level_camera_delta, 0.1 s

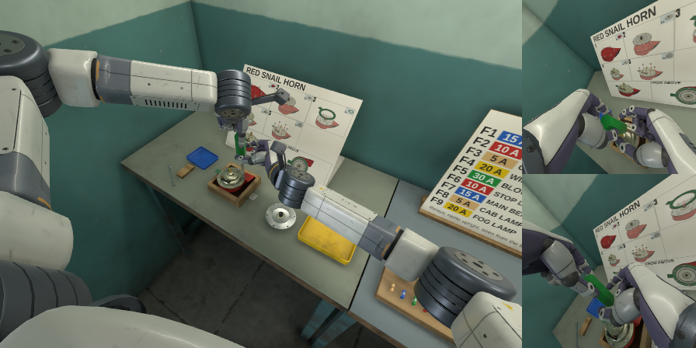R -51 481 520, -87 31 39, 41 0 91, 23, tips 15 20 124, 16 73 125, 6 44 74, -10 40 66, -22 39 59. L -57 439 525, 1 100 0, 19 0 -98, 11, tips 15 -29 124, 15 -64 126, 7 -45 63, -10 -43 56, -22 -42 51. Base. Head 24 48. Camera 645, 0 74 67, 100 0 0

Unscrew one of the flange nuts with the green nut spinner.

R500500500500500500501t500500500i500500500m500500500r500500500l500500500 L499500500500445501489t501486497i502513496m500500500r500501500l500500500 B500500500 E499500
